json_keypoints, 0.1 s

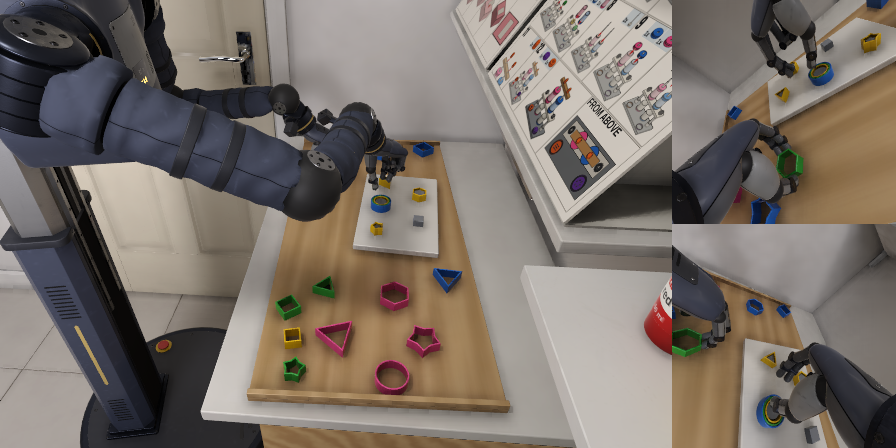R 554 127 83, 4 1 -100, 73 68 4, 28, tips 14 25 125, 24 68 126, 6 69 125, -10 40 61, -22 39 56. L 448 249 32, 0 0 -100, -100 9 0, 35, tips 15 -21 124, 24 -71 125, 6 -71 125, -10 -40 63, -21 -39 57. Base. Camera 336 -756 660, 10 78 -62, 99 -13 0
{"right": {"points": [548.7, 125.9, 202.5, 536.4, 111.0, 81.6, 571.5, 143.9, 83.6], "thumb": [14.5, 25.0, 124.7], "index": [23.6, 67.9, 125.9], "middle": [6.4, 68.6, 125.4], "ring": [-10.0, 40.5, 61.4], "little": [-21.6, 39.2, 55.9]}, "left": {"points": [448.5, 249.3, 151.8, 421.2, 251.6, 31.8, 475.7, 246.6, 31.8], "thumb": [15.1, -21.3, 123.9], "index": [24.0, -70.9, 125.4], "middle": [6.3, -71.3, 125.2], "ring": [-9.9, -40.3, 63.1], "little": [-21.0, -39.0, 57.2]}, "base": [0.0, 0.0, 0.000]}

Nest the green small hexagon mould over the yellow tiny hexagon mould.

{"right": {"points": [525.6, 79.8, 201.7, 511.1, 65.4, 81.1, 548.3, 95.9, 82.6], "thumb": [14.7, 25.1, 124.7], "index": [23.6, 67.3, 125.9], "middle": [5.9, 69.1, 125.4], "ring": [-10.0, 40.5, 63.3], "little": [-21.7, 39.3, 57.7]}, "left": {"points": [451.8, 247.4, 176.3, 432.4, 249.1, 56.2, 471.6, 245.3, 56.3], "thumb": [15.9, -31.6, 122.1], "index": [22.9, -63.9, 123.4], "middle": [6.1, -66.0, 123.7], "ring": [-9.9, -40.3, 61.1], "little": [-20.3, -39.9, 55.2]}, "base": [0.0, 0.0, 0.001]}
